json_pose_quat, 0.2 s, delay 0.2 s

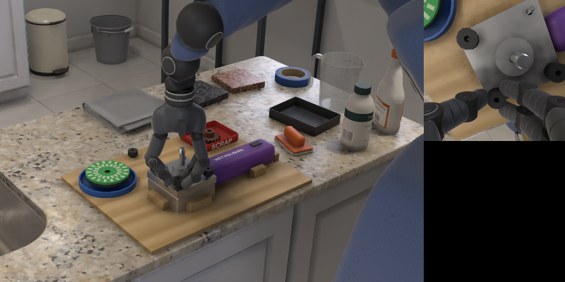R 624 61 1009, 0 1 -100, -49 -87 -1, 12, tips 0 -18 176, 15 16 178, -15 17 178. Base. Camera -369 880 1784, 65 -60 -47, -66 -75 4
{"arm": {"position": [0.624, 0.061, 1.009], "rotation": [0.004, -0.967, 0.255, 0.000], "gripper": 0.012, "thumb": [0.000, -0.018, 0.176], "index": [0.015, 0.016, 0.178], "middle": [-0.015, 0.017, 0.178]}, "base": [0.000, 0.000, 0.000]}

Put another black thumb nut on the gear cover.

{"arm": {"position": [0.626, 0.059, 1.008], "rotation": [0.003, -0.785, 0.620, 0.000], "gripper": 0.000, "thumb": [0.000, -0.010, 0.172], "index": [0.015, 0.010, 0.176], "middle": [-0.015, 0.009, 0.175]}}
